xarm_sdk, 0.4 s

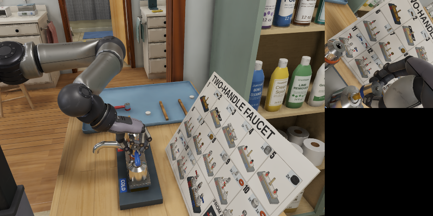R -196 -478 1020, -2 -12 -99, 12 -99 12, 16, tips 12 24 104, 20 53 105, 6 53 105, -9 36 47. Base. Camera -715 -450 1438, 85 -16 -50, -19 -98 -1
arm.set_servo_cartesian([-195.6, -478.3, 1020.1, 173.3, 2.1, 6.8])
arm.set_gripper_position(171)
arm.move_thumb(12.4, 24.5, 104.3)
arm.move_index(20.2, 53.3, 105.1)
arm.move_middle(5.9, 53.3, 105.2)
arm.move_ring(-9.1, 36.1, 46.6)
base.move(0.0, 0.0, 0.0)

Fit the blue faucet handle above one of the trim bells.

arm.set_servo_cartesian([-196.3, -478.4, 1008.6, 174.3, 2.2, 6.4])
arm.set_gripper_position(14)
arm.move_thumb(13.6, 39.6, 99.3)
arm.move_index(18.9, 45.5, 102.9)
arm.move_middle(5.4, 45.8, 102.1)
base.move(-0.1, -0.1, 0.0)
